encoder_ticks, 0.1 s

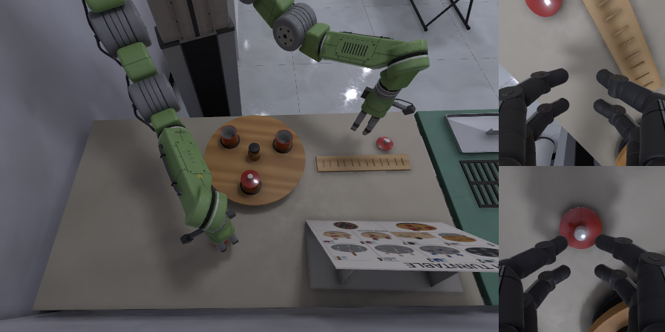R joints -8 21 26 48 141 116 -42, 591 -127 58, -1 0 -100, -98 -19 1, 27, tips 18 -22 146, 18 22 147, -18 22 147, -18 -21 146. L joints 30 -15 64 58 130 135 -135, 435 405 120, 0 0 -100, 59 -81 0, 28, tips 19 22 147, 18 -22 147, -18 -22 147, -18 22 147. Torso joints 782. Base. Camera 748 -76 774, -41 12 -90, 34 94 -3
1960,2289,2339,2591,3655,3372,1567,27,18,-22,146,18,22,147,-18,22,147,-18,-21,146,2394,1874,2774,2705,3523,3583,517,28,19,22,147,18,-22,147,-18,-22,147,-18,22,147,782,0,0,2048

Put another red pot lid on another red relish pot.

1960,2304,2305,2578,3680,3323,1593,28,18,-22,146,18,22,147,-18,22,146,-18,-21,146,2394,1874,2774,2705,3523,3583,517,28,19,22,147,18,-22,147,-18,-22,147,-18,22,147,782,0,0,2048
